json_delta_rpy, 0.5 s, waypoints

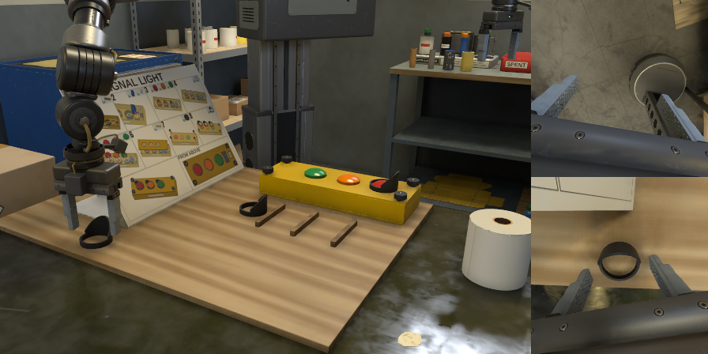R 417 -675 47, 0 0 -100, 67 74 0, 78. L 322 462 284, 0 0 -100, 0 -100 0, 110. Base. Camera 1330 -778 458, -84 42 -34, 45 89 0

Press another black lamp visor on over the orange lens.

{"right": {"position": {"x": -0.1, "y": 0.1, "z": -20.9}, "rotation": {"roll": -0.1, "pitch": -0.2, "yaw": 0.0}}, "left": {"position": {"x": -0.2, "y": 0.1, "z": -0.1}}}
